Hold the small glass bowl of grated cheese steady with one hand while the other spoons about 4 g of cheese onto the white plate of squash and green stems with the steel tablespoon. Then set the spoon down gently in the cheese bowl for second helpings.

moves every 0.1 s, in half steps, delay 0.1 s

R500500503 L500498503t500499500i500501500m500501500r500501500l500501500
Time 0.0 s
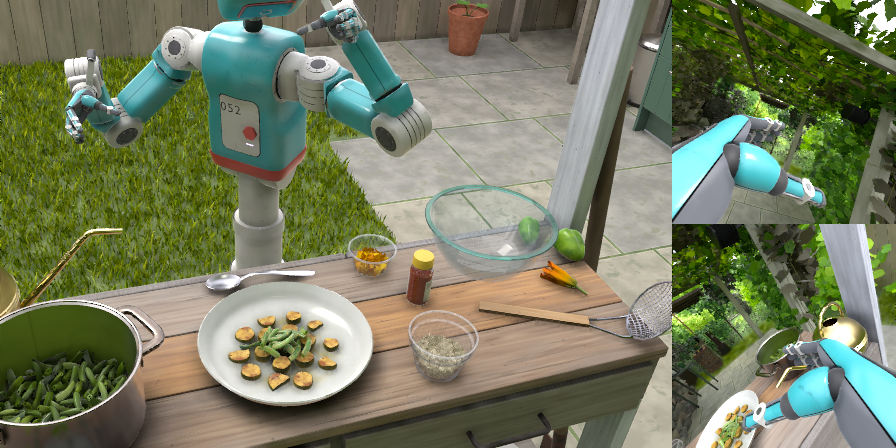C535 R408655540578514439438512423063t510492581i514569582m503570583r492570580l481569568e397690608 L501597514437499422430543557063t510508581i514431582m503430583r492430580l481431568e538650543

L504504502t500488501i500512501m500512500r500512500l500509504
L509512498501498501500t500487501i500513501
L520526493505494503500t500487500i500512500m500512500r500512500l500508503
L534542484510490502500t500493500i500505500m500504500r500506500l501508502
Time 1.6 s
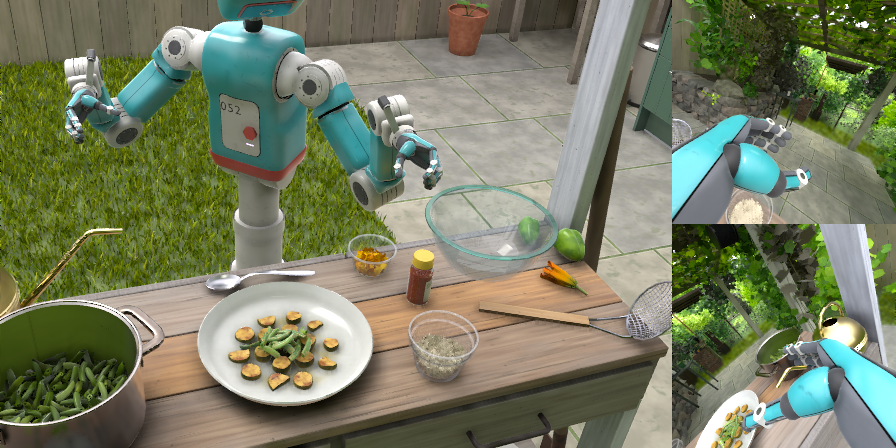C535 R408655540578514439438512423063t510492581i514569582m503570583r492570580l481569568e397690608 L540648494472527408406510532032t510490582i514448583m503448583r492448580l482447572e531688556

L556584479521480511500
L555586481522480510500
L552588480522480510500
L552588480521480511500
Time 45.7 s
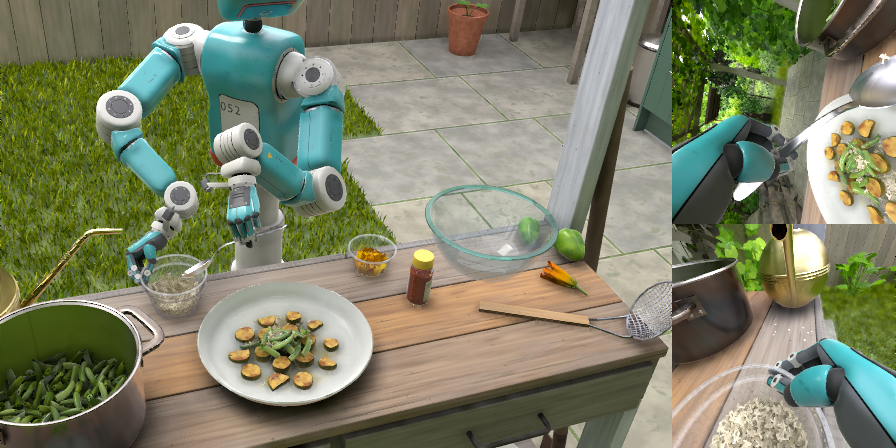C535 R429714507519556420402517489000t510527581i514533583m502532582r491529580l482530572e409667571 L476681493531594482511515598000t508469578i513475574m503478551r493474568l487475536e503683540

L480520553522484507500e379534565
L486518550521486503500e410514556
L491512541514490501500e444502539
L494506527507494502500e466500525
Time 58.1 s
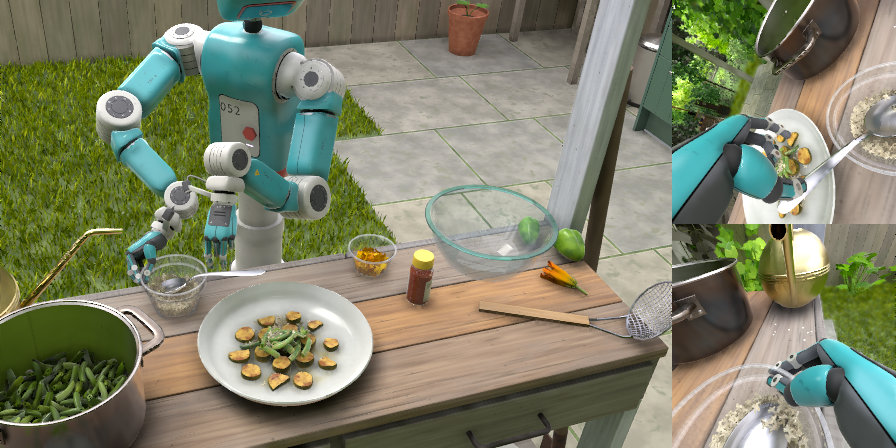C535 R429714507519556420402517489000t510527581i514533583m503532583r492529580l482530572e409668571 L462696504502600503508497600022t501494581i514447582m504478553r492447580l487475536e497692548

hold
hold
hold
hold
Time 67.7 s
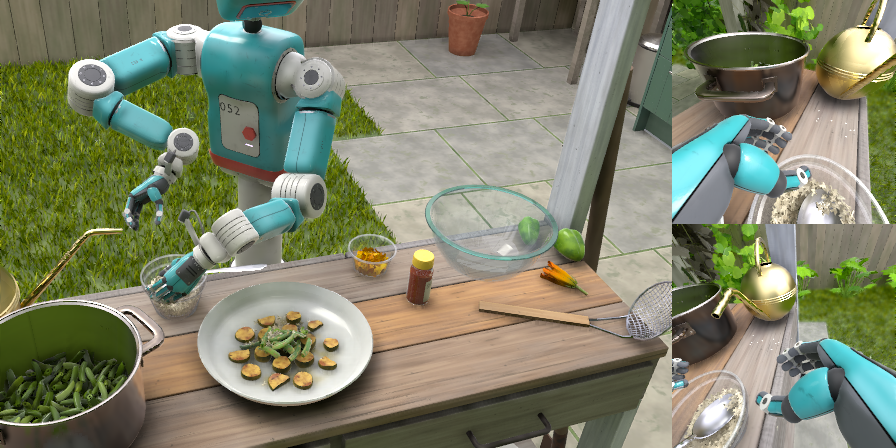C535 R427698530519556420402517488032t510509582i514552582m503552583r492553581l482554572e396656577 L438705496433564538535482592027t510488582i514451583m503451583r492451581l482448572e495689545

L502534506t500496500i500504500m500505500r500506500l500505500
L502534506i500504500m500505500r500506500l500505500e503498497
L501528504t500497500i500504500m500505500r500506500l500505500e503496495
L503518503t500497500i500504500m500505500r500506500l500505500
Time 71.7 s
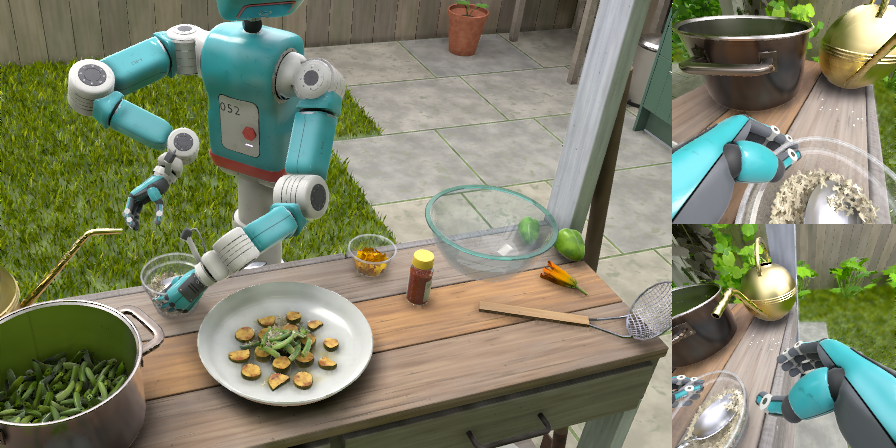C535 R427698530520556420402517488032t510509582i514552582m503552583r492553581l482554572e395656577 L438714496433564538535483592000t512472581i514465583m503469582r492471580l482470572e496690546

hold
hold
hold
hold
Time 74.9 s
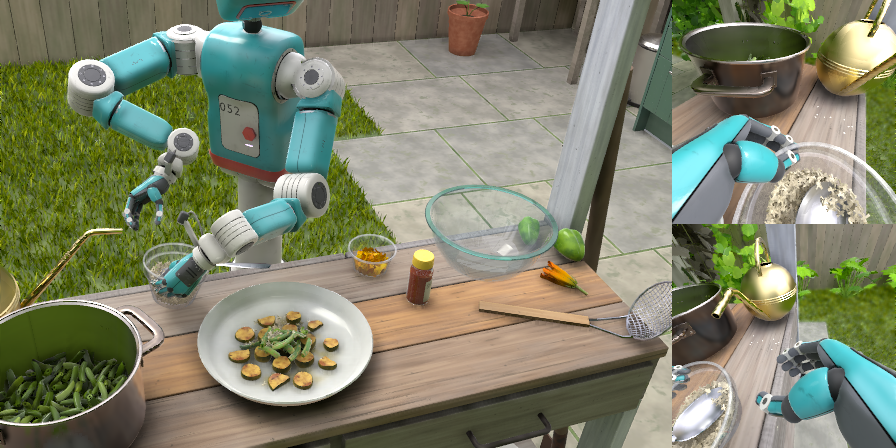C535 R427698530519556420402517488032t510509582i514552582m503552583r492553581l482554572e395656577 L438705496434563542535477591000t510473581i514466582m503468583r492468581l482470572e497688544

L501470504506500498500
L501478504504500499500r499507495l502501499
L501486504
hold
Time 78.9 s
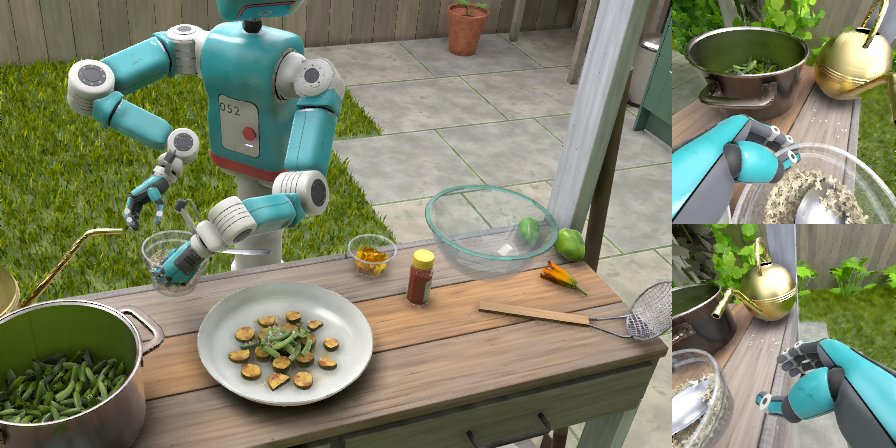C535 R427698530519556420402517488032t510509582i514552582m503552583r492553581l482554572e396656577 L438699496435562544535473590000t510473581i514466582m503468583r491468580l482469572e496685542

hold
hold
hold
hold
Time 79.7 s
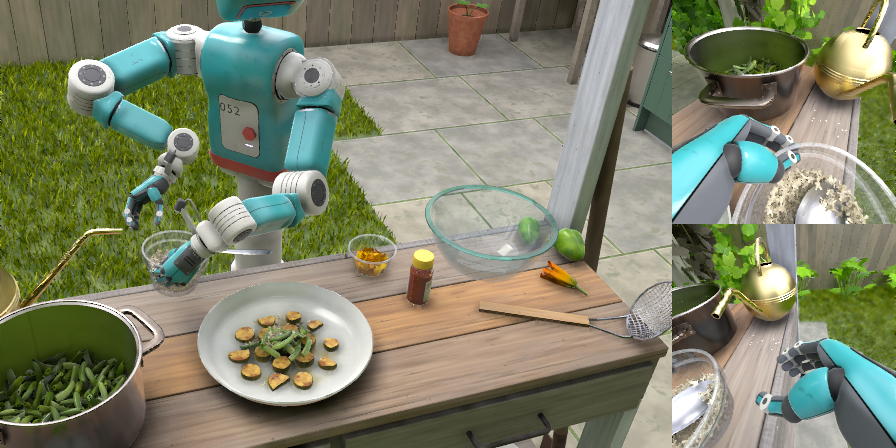C535 R427698530519556420402517488032t510509582i514552582m503552583r492553581l482554572e396656577 L438699496435562544535473590000t510473581i514466582m503468583r491468580l482469572e496685542

hold
hold
hold
hold
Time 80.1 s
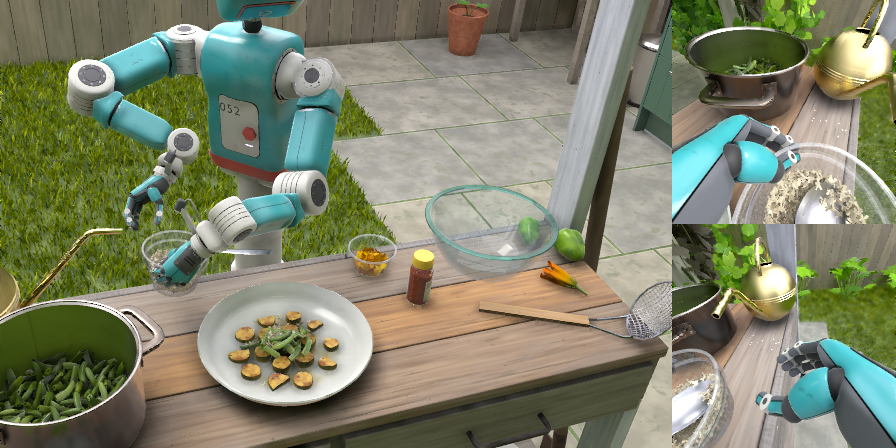C535 R427698530519556420402517488032t510509582i514552582m503552583r492553581l482554572e396656577 L438699496435562544535473590000t510473581i514466582m503468583r491468580l482469572e496685542

hold
hold
hold
hold
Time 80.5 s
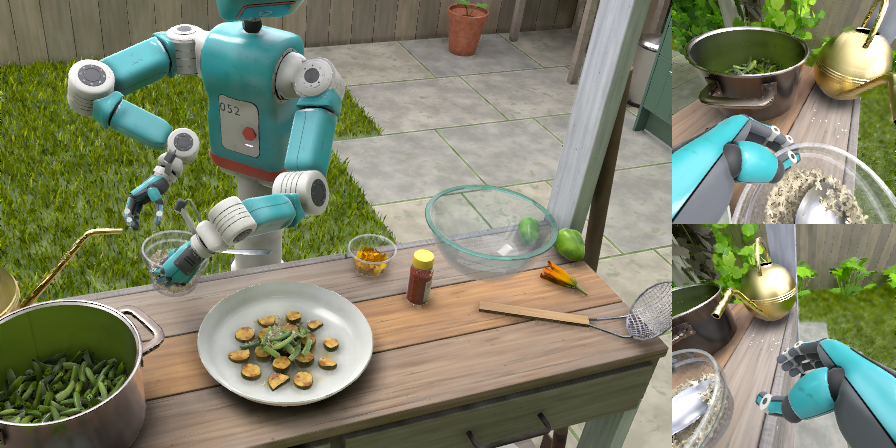C535 R427698530519556420402517488032t510509582i514552582m503552583r492553581l482554572e396656577 L438699496435562544535473590000t510473581i514466582m503468583r491468580l482469572e496685542

hold
hold
hold
hold
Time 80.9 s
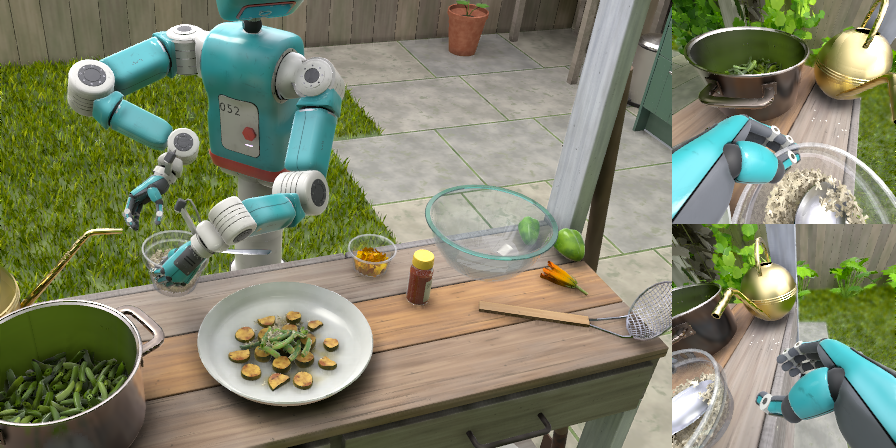C535 R427698530519556420402517489032t510509582i514552582m503552583r492553581l482554572e396656577 L438699496435562544535473590000t510473581i514466582m503468583r491468580l482469572e496685542

hold
hold
hold
hold
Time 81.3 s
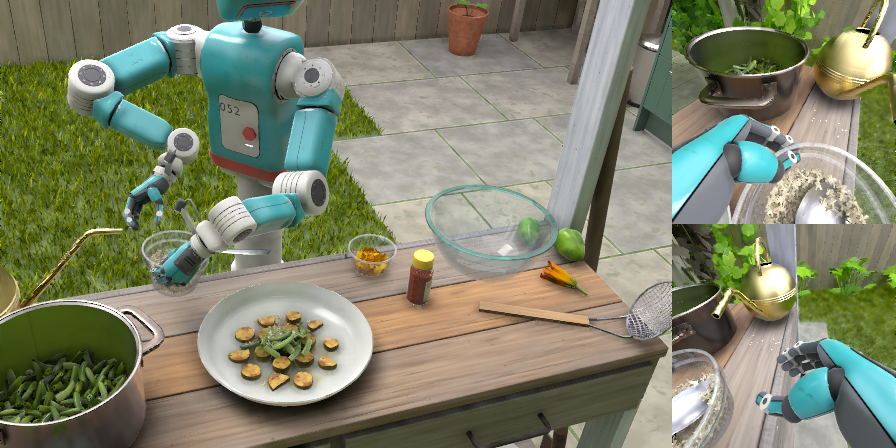C535 R427698530519556420402517488032t510509582i514552582m503552583r492553581l482554572e396656577 L438699496435562544535473590000t510473581i514466582m503468583r491468580l482469572e496685542

hold
hold
hold
hold
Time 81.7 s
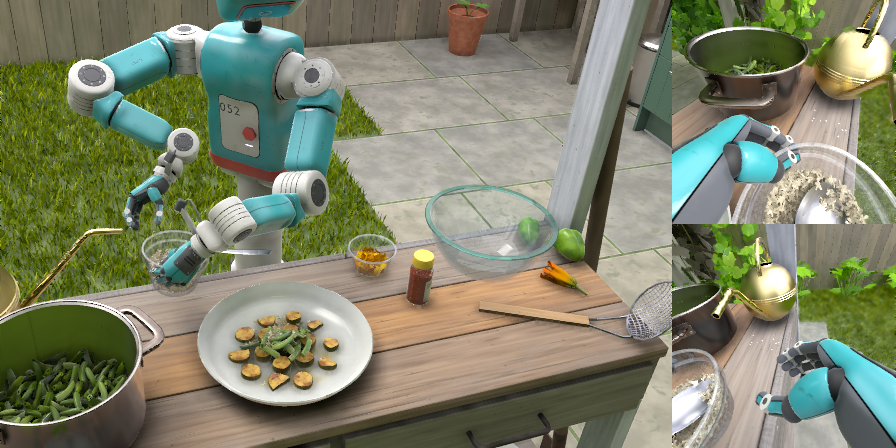C535 R427698530519556420402517488032t510509582i514552582m503552583r492553581l482554572e396656577 L438699496435562544535473590000t510473581i514466582m503468583r491468580l482469572e496685542

hold
hold
hold
hold
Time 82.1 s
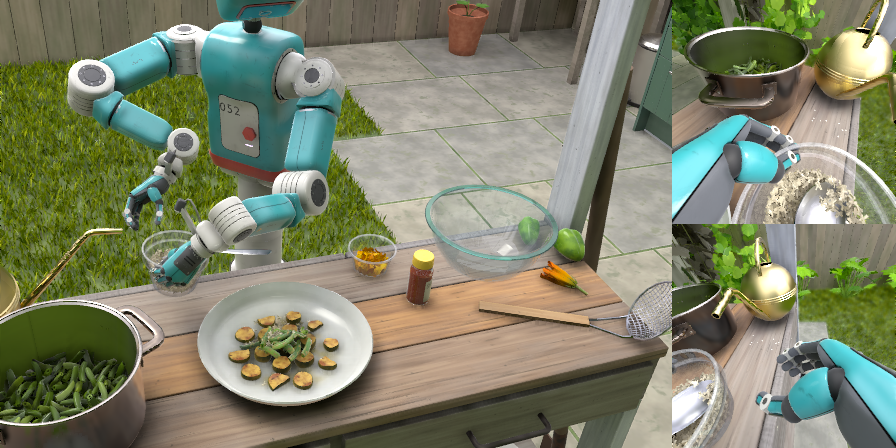C535 R427698530519556420402517488032t510509582i514552582m503552583r492553581l482554572e396656577 L438699496435562544535473590000t510473581i514466582m503468583r491468580l482469572e496685542

Lt506468475r502506497l502503499
hold
hold
hold
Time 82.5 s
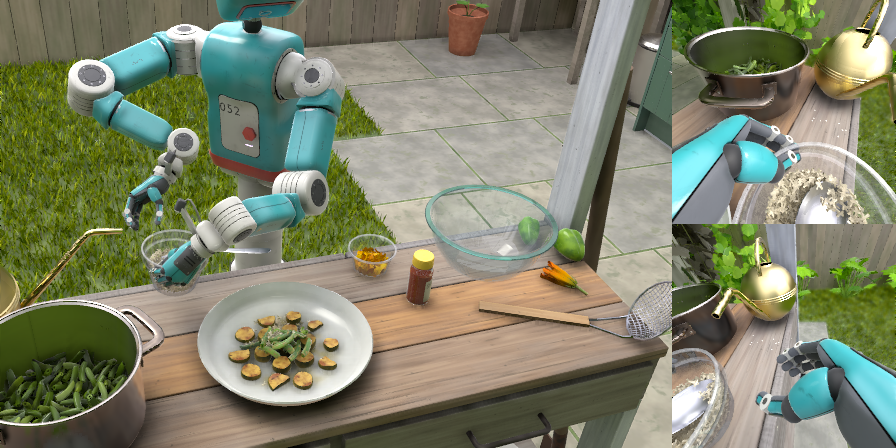C535 R427698530519556420402517488032t510509582i514552582m503552583r492553581l482554572e396656577 L438699496435562544535473590000t511473581i514466582m503468582r492468580l482470572e496685542

hold
hold
hold
hold
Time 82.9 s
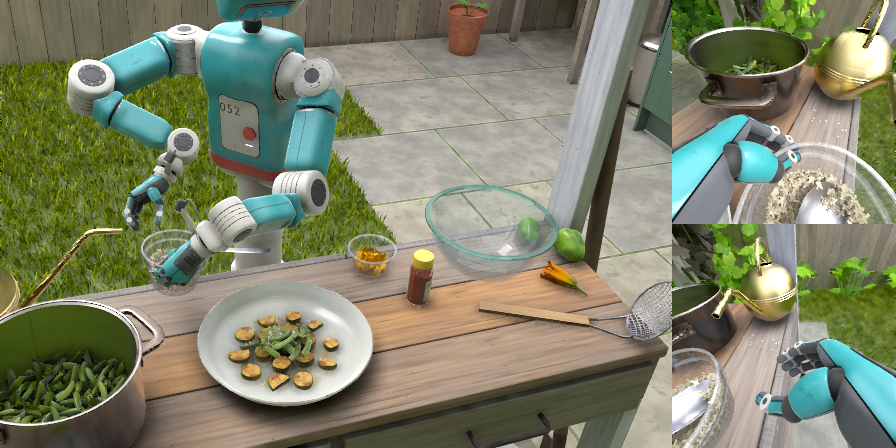C535 R427698530519556420402517488032t510509582i514552582m503552583r492553581l482554572e396656577 L438699496435562544535473590000t511473581i514466582m503468582r492468580l482470572e496685542

hold
hold
hold
hold
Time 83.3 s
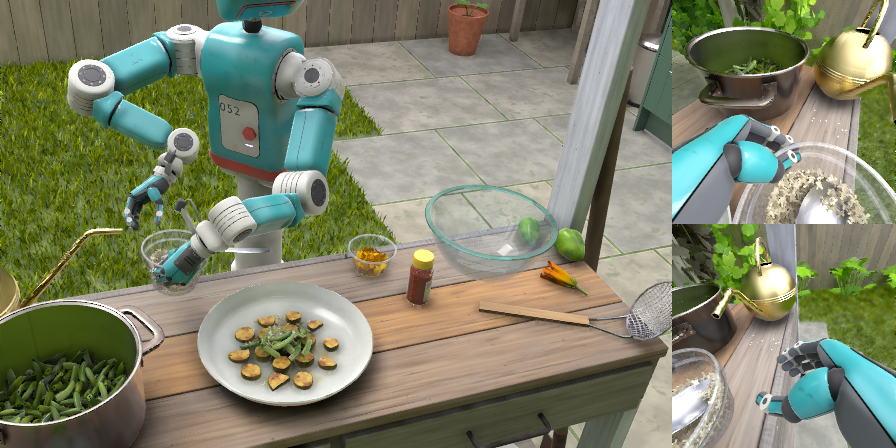C535 R427698530519556420402517488032t510509582i514552582m503552583r492553581l482554572e396656577 L438699496435562544535473590000t511473581i514466582m503468582r492468580l482470572e496685542

hold
hold
hold
hold
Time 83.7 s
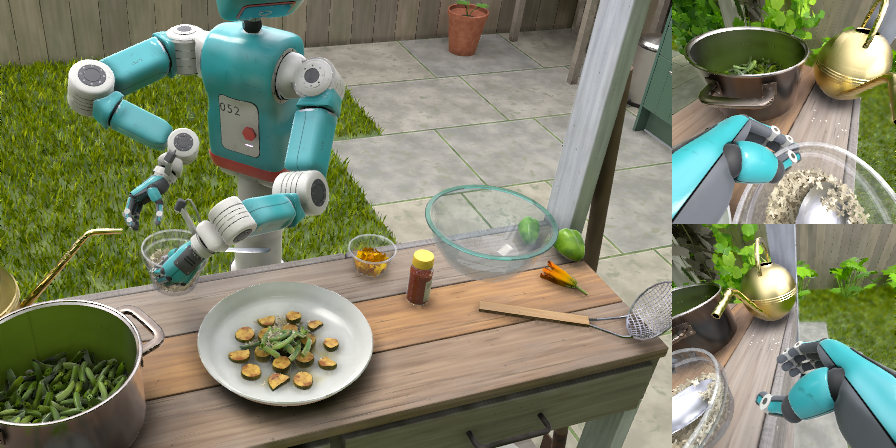C535 R427698530519556420402517488032t510509582i514552582m503552583r492553581l482554572e396656577 L438699496435562544535473590000t511473581i514466582m503468582r492468580l482470572e496685542

Ll503503498
hold
L503496503501502499500
L507494502502504496500
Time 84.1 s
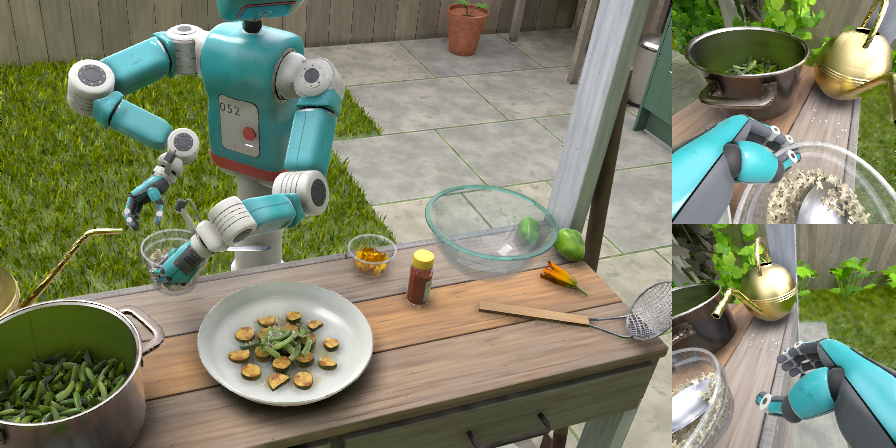C535 R427698530519556420402517488032t510509582i514552582m503552583r492553581l482554572e396656577 L438699496435562544535473590000t511473581i514466582m503468582r492468580l482471571e496685542

L514492501500508494500
L523490501500512492500
L534486496500516492500r501505498l502501499
L544482493499518490500
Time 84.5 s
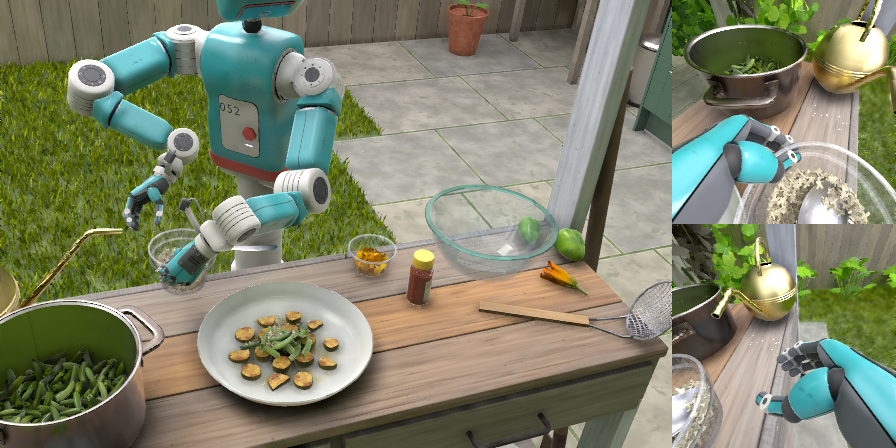C535 R427698530520556420402517488032t510509582i514552582m503552583r492553581l482554572e396656577 L442698496441565549540471587000t511473581i514466582m503468582r492468580l482471571e497683540

L555482486501516489500
L562482482502512490500
L568482474500504494500
L573482470500496497500
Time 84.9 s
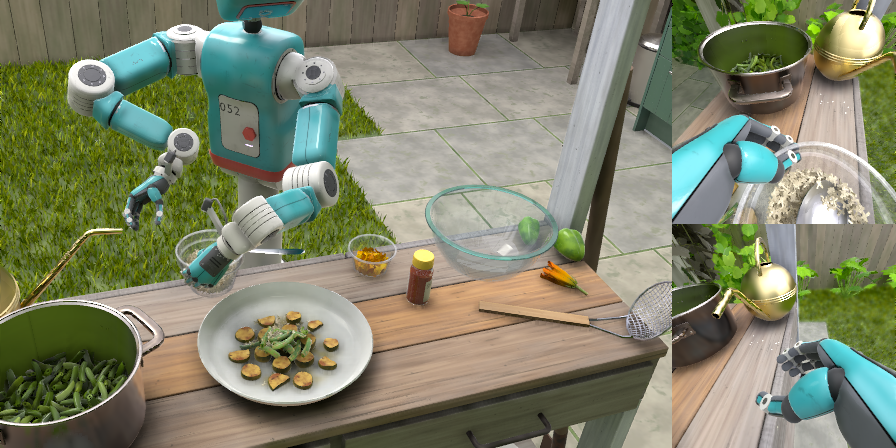C535 R427698530519556420402517488032t510509582i514552582m503552583r492553581l482554572e395656577 L454695492451568554547468583000t511473581i514466582m503468582r492468581l483470571e501678536

L574486466500486497500
L573488465500478497500
L570490464501472499500
L569492466501468499500
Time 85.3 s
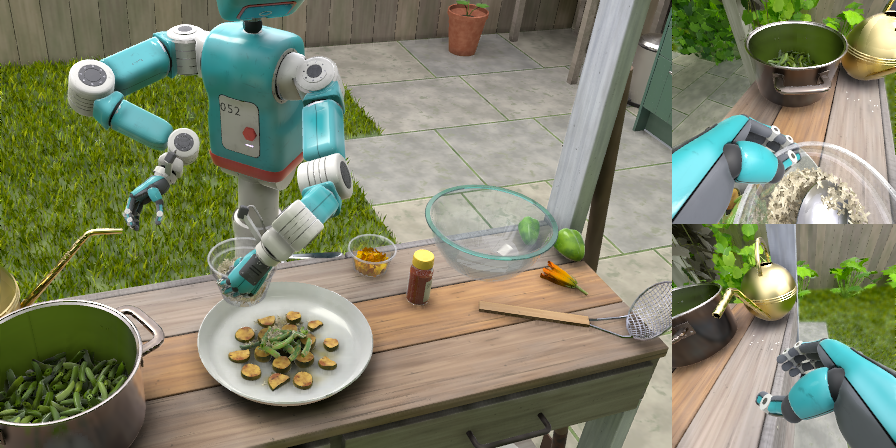C535 R427698530519556420402517488032t510509582i514552582m503552583r492553581l482554572e395656577 L470693483445569548536468588000t511473581i514466582m503468582r492468581l483470571e507673534

L566494468501466499500
L564496470499464499500m501515489r501506497l501501499
L561498472499462499500
L558498478501462499500
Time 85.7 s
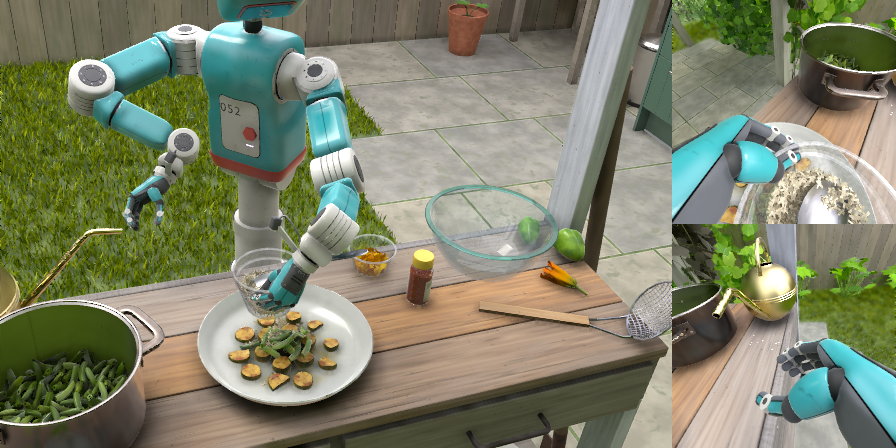C535 R427698530519556420402517488032t510509582i514552582m503552583r492553581l482554572e395656577 L484692474435569532513469594000t511473581i514466582m503468582r491468581l482470571e512670533

L556498482501462499500
L555498483501464499500
L552500486500464500500
L552500489500462500500
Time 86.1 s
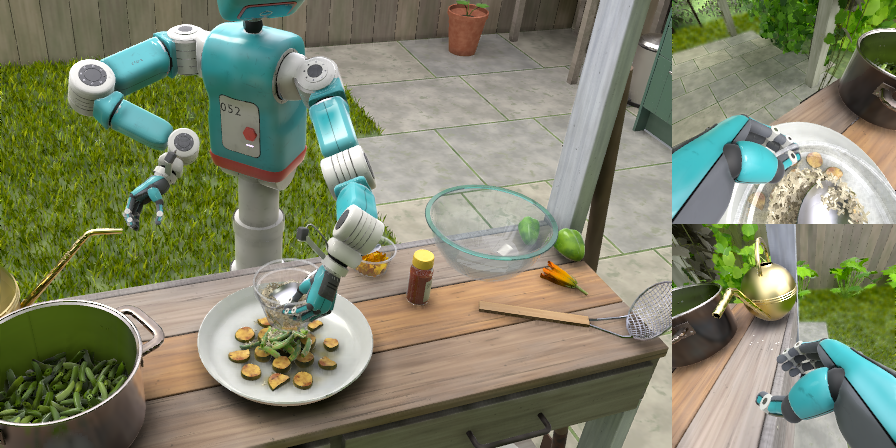C535 R427698530519556420402517488032t510509582i514552582m503552583r492553581l482554572e395656578 L496693468429569514487468594000t511473581i514466582m503468582r491468581l482470571e516669534

L551500492501462499500
L551498495501462499500t505468475r502507496l501500500
L551498497500462500500
L550500499500462500500
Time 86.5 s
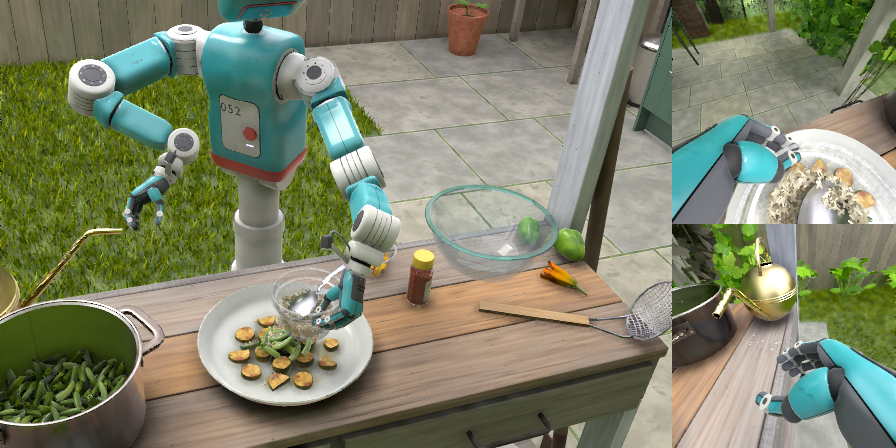C535 R427698530519556420402517488032t510509582i514552582m503552583r492553581l482554572e395656578 L507694464428569493461468586000t511473581i514466582m503468582r490469580l482470571e521670536

L549502502500462500500
L548502503500464500500
L548500506501464499500
L549500507501462499500
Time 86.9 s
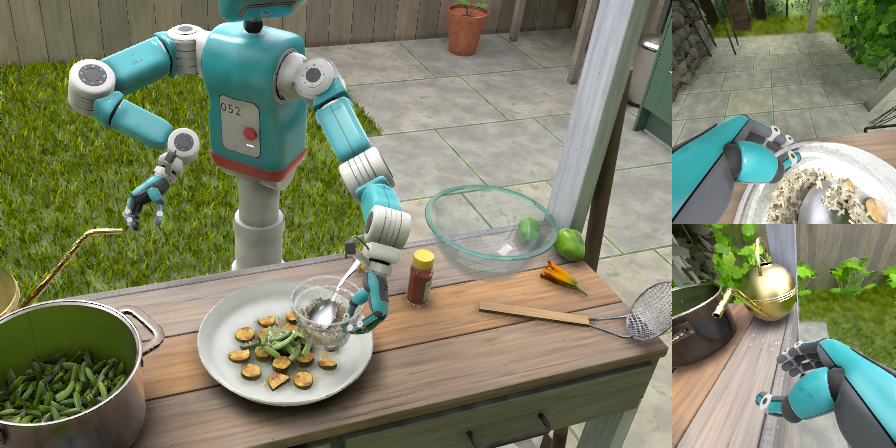C535 R427698530519556420402517488032t510509582i514552582m503552583r492553581l482554572e395656578 L518694463433569474439469573000t510473581i514466582m503468582r490469580l482470571e525672539

L549500510500462500500i497522484r503508497l500501500
L549502513501462501500
L550502514501462501500
L551502516500462500500r504509495l501500500
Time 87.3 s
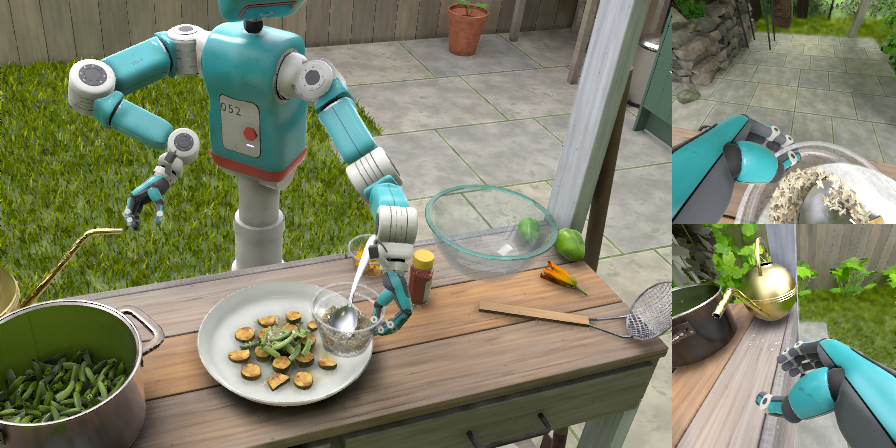C535 R427698530519556420402517488032t510509582i514552582m503552583r492553581l482554572e395656578 L529696463443569456421468553000t510473581i514467582m503468582r490469581l482470571e528674542

L553502520500464500500e515498511
L552502523500464500500e518498511
L555502526501462501500
L558502529501462501500
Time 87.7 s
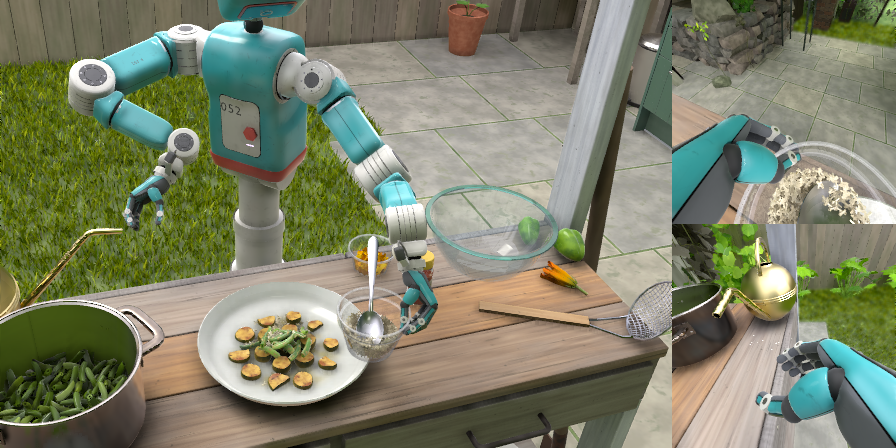C535 R427698530519556420402517488032t510509582i514552582m503552583r492553581l482554572e395656578 L541697466457569442410469530000t511473581i514467582m503468582r491469581l483470571e532674545

L559502533500464500500
L562502536500464500500
L561502539501466501500
L561504542501470501500
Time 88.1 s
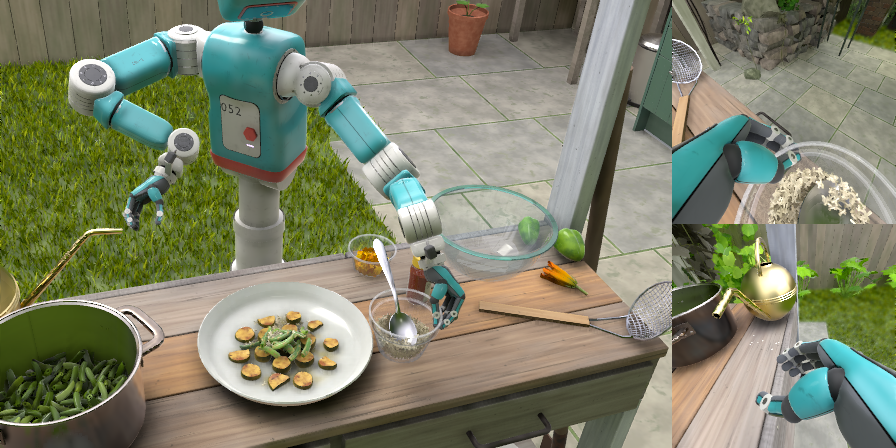C535 R427698530519556420402517488032t510509582i514552582m503552583r492553581l482554572e395656578 L555698471474569433405469505000t511473581i514467582m503468582r491469581l483470571e536675549

L557508540500474500500i497522485r503510494
L547514535500478500500
L535520528500484500500
L524524521501488501500
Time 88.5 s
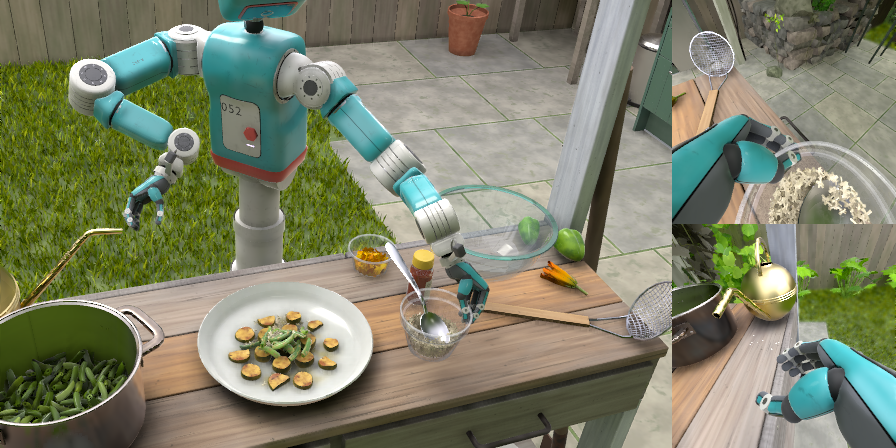C535 R427698530519556420402517488032t510509582i514552582m503552583r492553581l482554572e395656578 L567701478487569429406469488000t511473581i514467582m503468582r492469581l483470571e539676552

L513526515
L504528510
L498526507499500501500
L498518507
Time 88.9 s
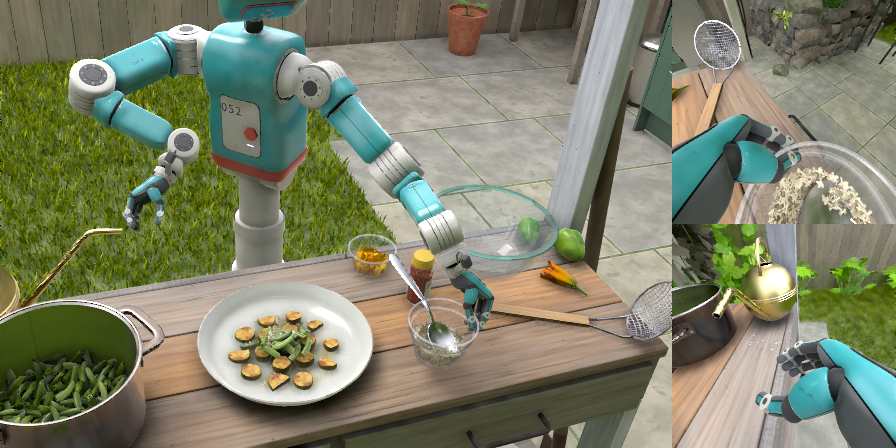C535 R427698530519556420402517489032t510509582i514552582m503552583r492553581l482554572e395656578 L570707480489570429406469484000t511473581i514467582m503468582r492469581l483470571e539677553

L498512507
L497506505
hold
hold
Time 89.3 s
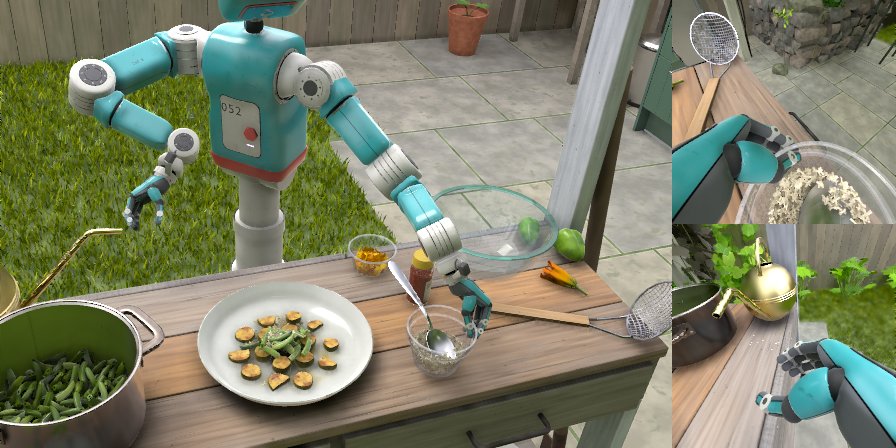C535 R427698530519556420402517489032t510509582i514552582m503552583r492553581l482554572e395656578 L570711480489569429406469484000t511473581i514467582m503468582r492469581l483470571e538678553

L498496507500500503500
hold
hold
hold
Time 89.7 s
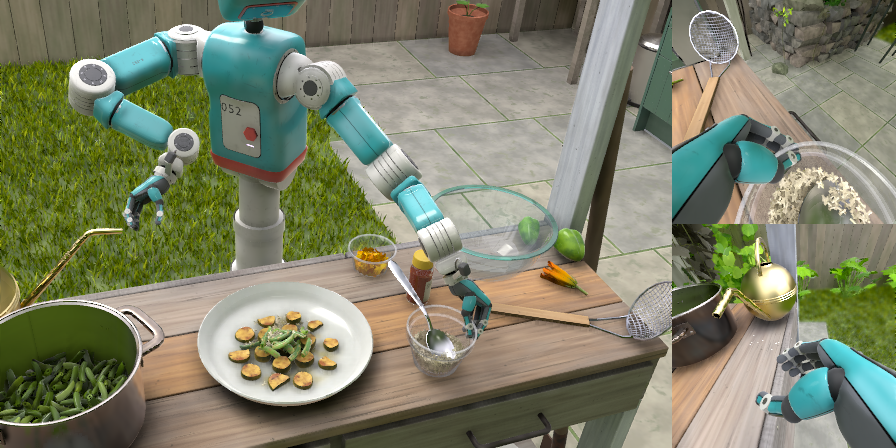C535 R427698530519556420402517489032t510509582i514552582m503552583r492553581l482554572e395656578 L570711480489569429407468484000t511473581i514467582m503468582r492469581l483470571e538678553

hold
hold
hold
hold
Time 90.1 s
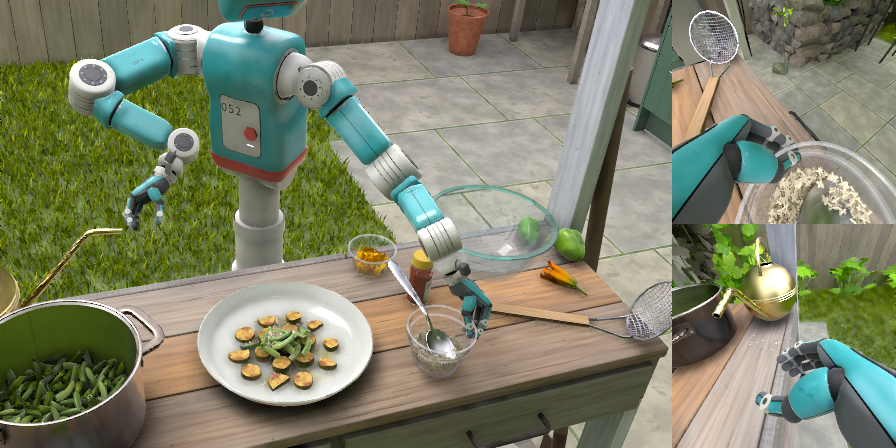C535 R427698530519556420402517489032t510509582i514552582m503552583r492553581l482554572e395656578 L570711480489569429407468484000t511473581i514467582m503468582r492469581l483470571e538678553

hold
hold
Lm501514490r502510493
hold
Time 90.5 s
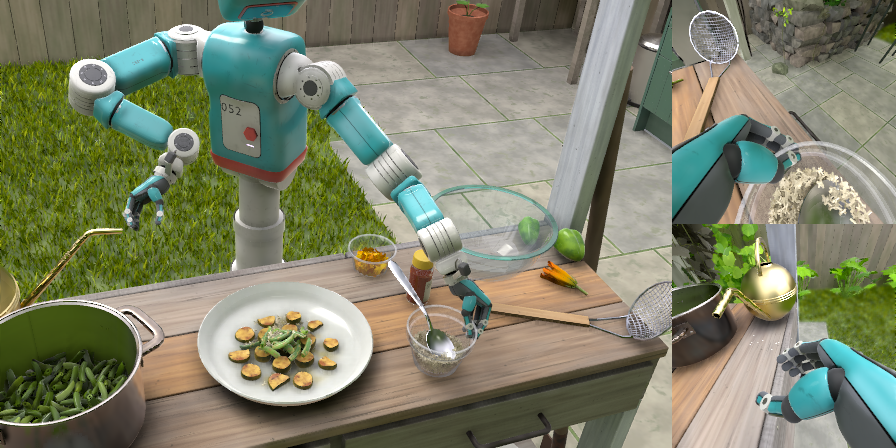C535 R427698530519556420402517489032t510509582i514552582m503552583r492553581l482554572e395656578 L570711480489569429407468484000t511473581i514467582m503468582r492469581l483470571e538678553

hold
hold
hold
hold
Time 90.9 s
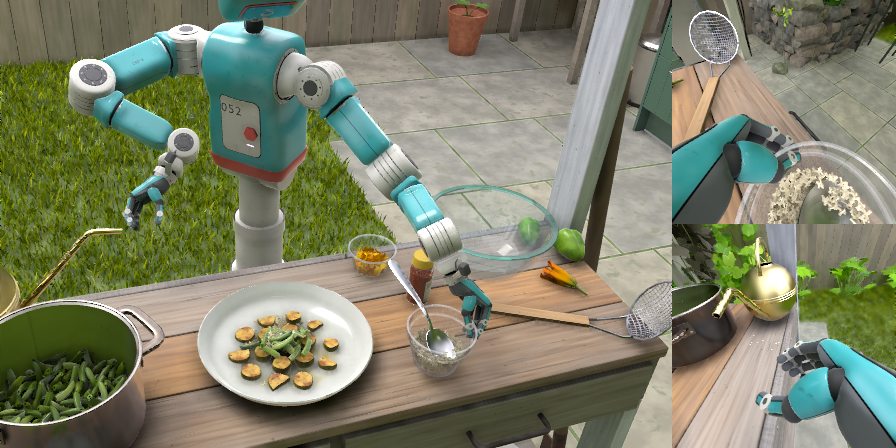C535 R427698530519556420402517489032t510509582i514552582m503552583r492553581l482554572e395656578 L570711480489569429407468484000t511473581i514467582m503468582r492469580l483470571e538678553

hold
hold
hold
hold
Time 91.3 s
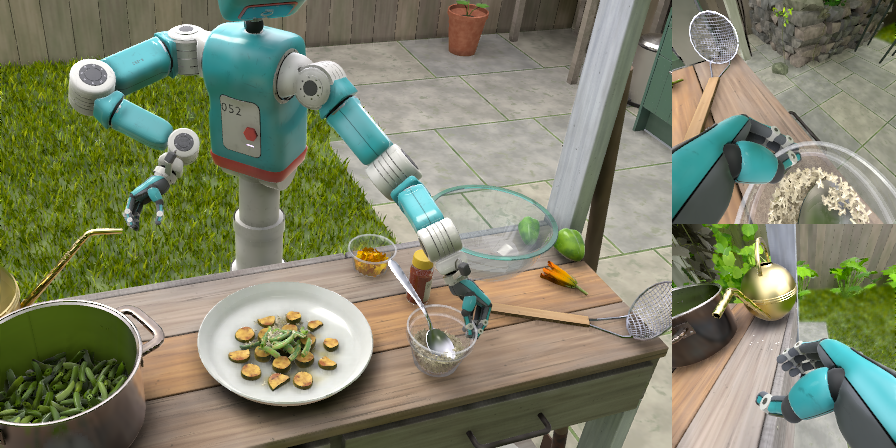C535 R427698530519556420402517489032t510509582i514552582m503552583r492553581l482554572e395656578 L570711480489569429407468484000t511473581i514467582m503468582r492469580l483470571e538678553

hold
L498500504499500499500
L498504504497500497500
L497506505498500494500
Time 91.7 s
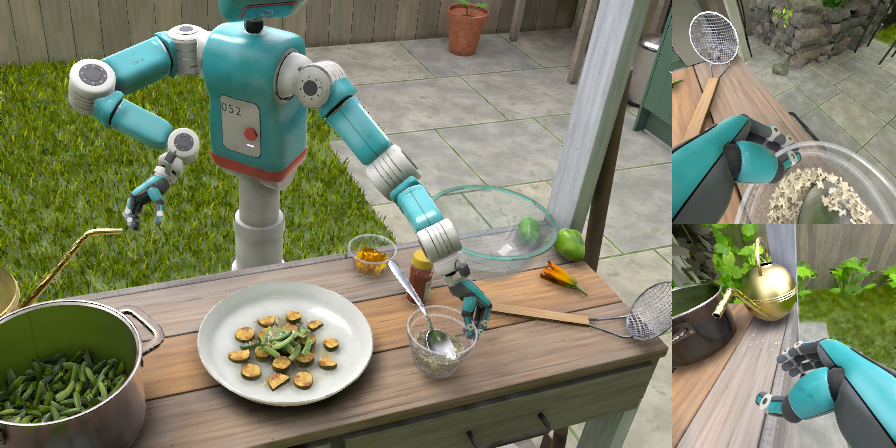C535 R427698530519556420402517489032t510509582i514552582m503552583r492553581l482554572e395656578 L570711480490569429406469484000t511473581i514467582m503468582r492469580l483470571e538678553

L498506507
L498504507
L497502505
L497500505
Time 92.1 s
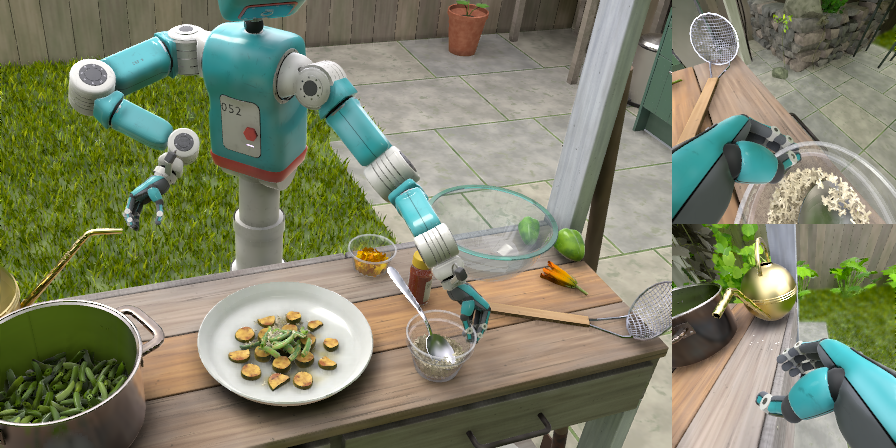C535 R427698530519556420402517489032t510509582i514552582m503552583r492553581l482554572e395656578 L570713480491569428405472484000t511473581i514467582m503468582r492469580l483470571e537679553

hold
L500498506
hold
hold
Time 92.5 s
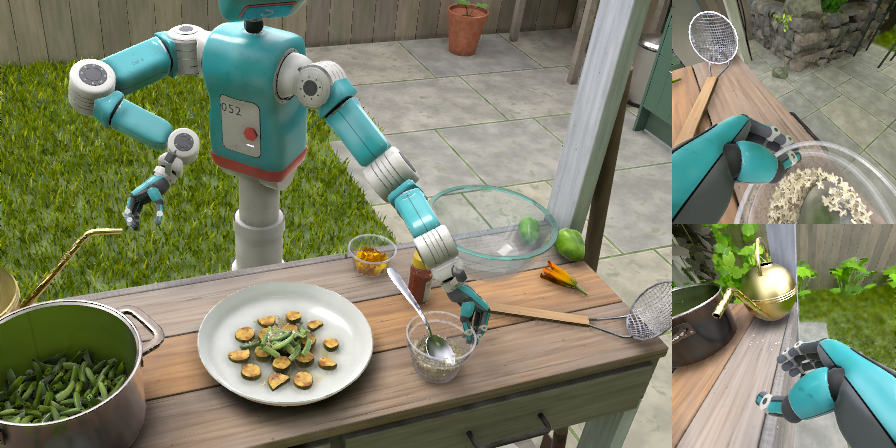C535 R427698530519556420402517489032t510509582i514552582m503552583r492553581l482554572e395656578 L570714480491569428405472484000t511473581i514467582m503469582r492470580l483470571e537679553

hold
hold
hold
L495496507
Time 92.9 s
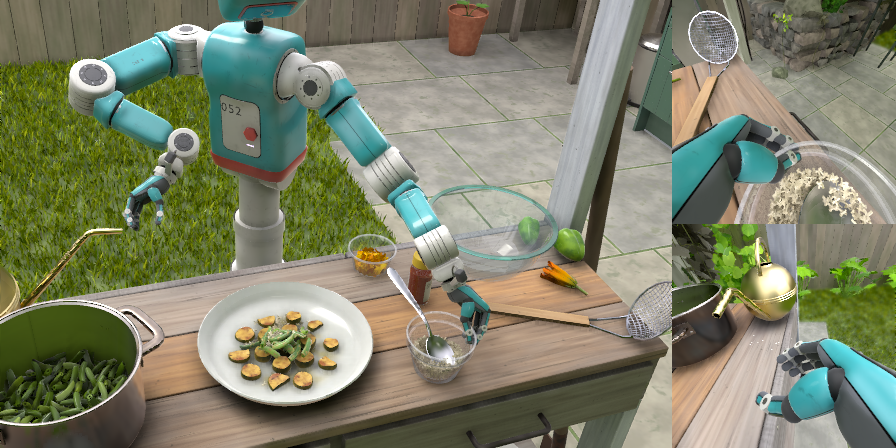C535 R427698530519556420402517489032t510509582i514552582m503552583r492553581l482554572e395656578 L570714480491569428405472484000t511473581i514467582m503469582r492470580l483470571e537679553

L494494508
L495494507500500500500
hold
hold
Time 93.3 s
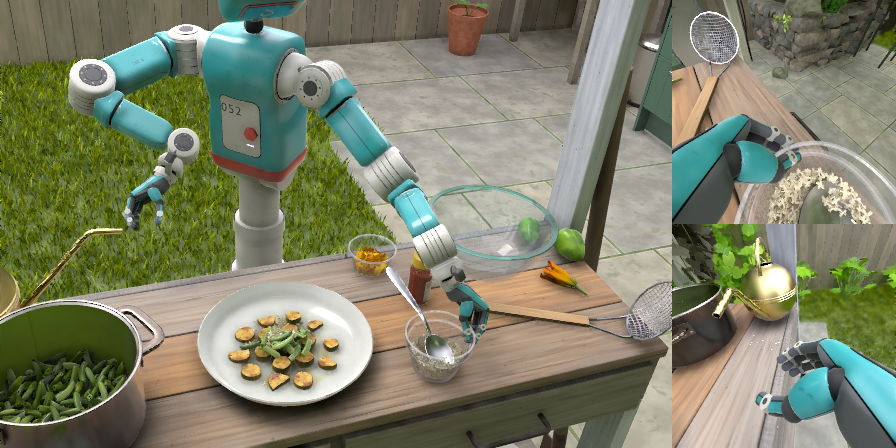C535 R427698530519556420402517489032t510509582i514552582m503552583r492553581l482554572e395656578 L570714480492569428405472484000t511473581i514467582m503469582r492470580l483470571e537680553

hold
hold
hold
hold
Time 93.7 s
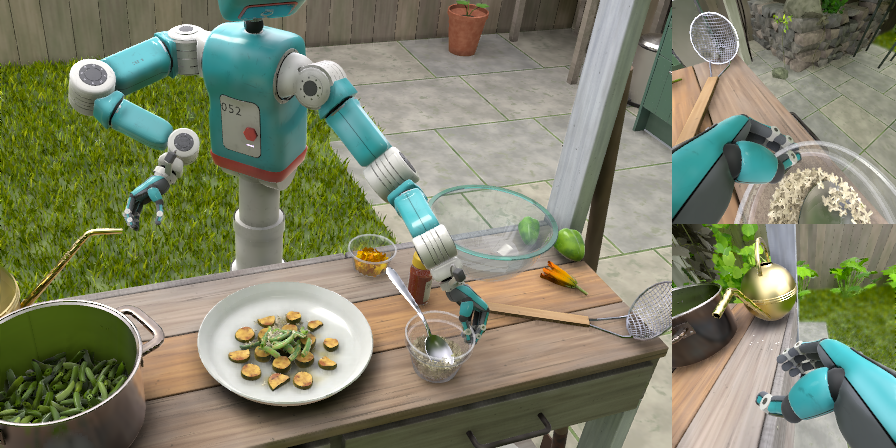C535 R427698530519556420402517489032t510509582i514552582m503552583r492553581l482554572e395656578 L570714480492569428405472484000t511473581i514467582m503469582r492470580l483470571e537680553

hold
hold
hold
hold
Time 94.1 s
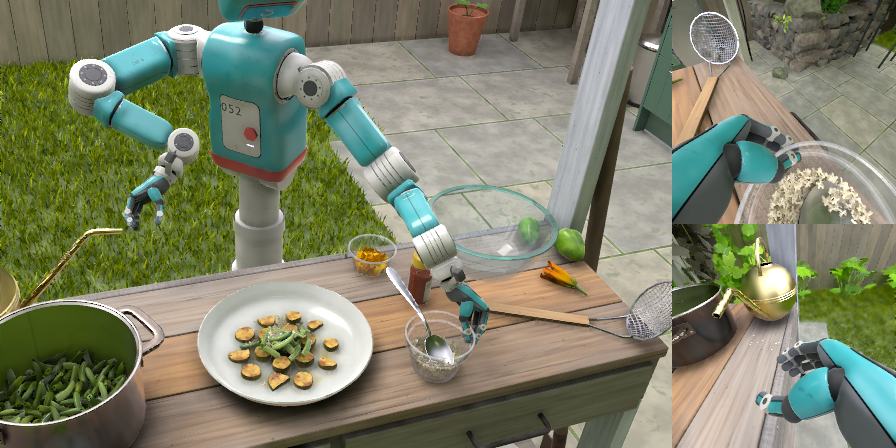C535 R427698530519556420402517489032t510509582i514552582m503552583r492553581l482554572e395656578 L570714480492569428405472484000t511473581i514467582m503469582r492470580l483470571e537680553

hold
hold
hold
hold
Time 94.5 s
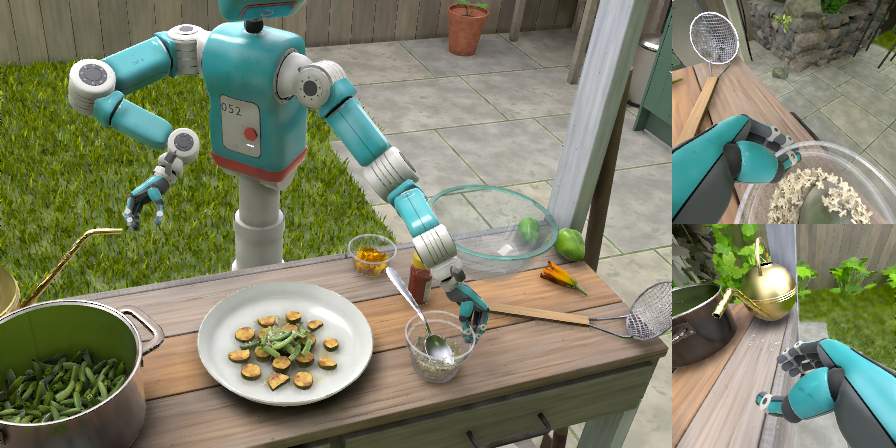C535 R427698530519556420402517489032t510509582i514552582m503552583r492553581l482554572e395656578 L570714480492569428405472484000t511473581i514467582m503469582r492470580l483470571e537680553

hold
hold
hold
hold
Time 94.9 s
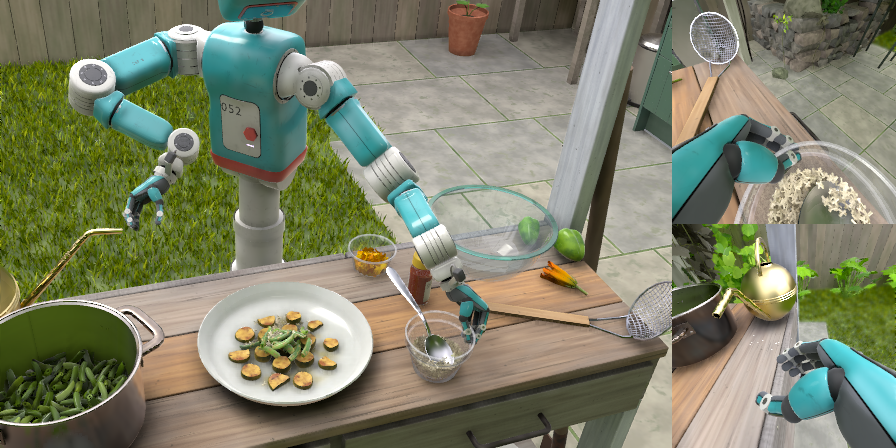C535 R427698530519556420402517489032t510509582i514552582m503552583r492553581l482554572e395656578 L570714480492569428405472484000t511473581i514467582m503469582r492470580l483470571e537680553

hold
L498498507
L498500507
L497500505
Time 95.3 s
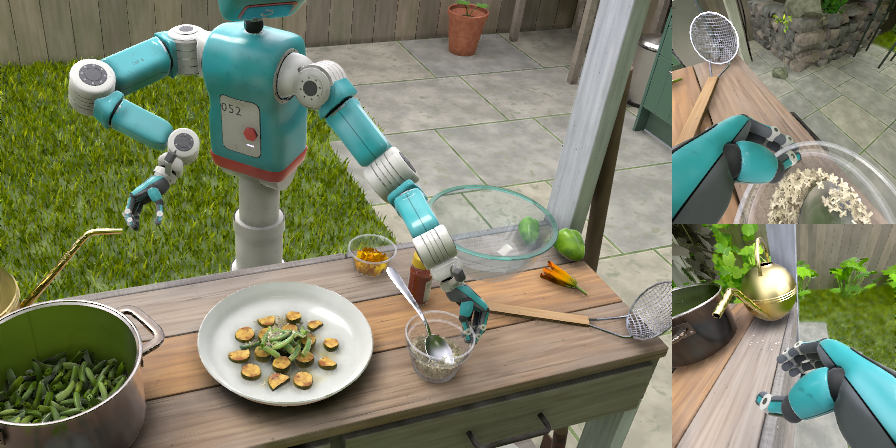C535 R427698530519556420402517489032t510509582i514552582m503552583r492553581l482554572e395656578 L570714480492569428405472484000t511473581i514467582m503469582r492470580l483470571e537680553

L498500504
L498502504
L498496504
hold
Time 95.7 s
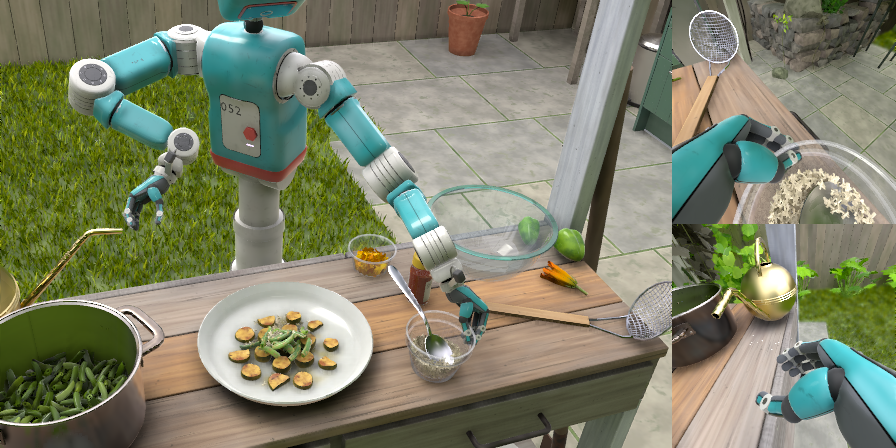C535 R427698530519556420402517489032t510509582i514552582m503552583r492553581l482554572e395656578 L570714480492569428405472484000t511473581i514467582m503469582r492470580l483470571e537680553

hold
hold
hold
hold
